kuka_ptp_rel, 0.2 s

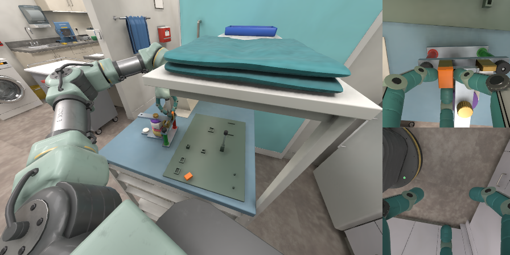R joints 84 103 -78 139 -122 115 -90, 234 -440 57, 0 0 -100, -3 -100 0, 70, tips 0 -43 147, 38 22 147, -37 21 147. L joints 114 67 -103 94 -118 118 -143, 464 430 135, 2 -5 -100, -64 -77 3, 21, tips 0 19 145, 18 -11 145, -14 -7 144. Torso joints 308. Base. Head 34 40. Camera 93 48 482, 63 43 -65, 56 -83 0

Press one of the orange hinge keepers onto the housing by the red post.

R: PTP_REL {A1 0.01, A2 0.06, A3 -0.01, A4 0.05, A5 0.01, A6 -0.03, A7 0.00}
R: GRIP(70.4)
L: PTP_REL {A1 0.03, A2 0.05, A3 0.01, A4 0.09, A5 -0.01, A6 0.02, A7 0.03}
L: GRIP(23.3)
L: SET_middle({middle_x -1.1, middle_y -0.5, middle_z 0.0})
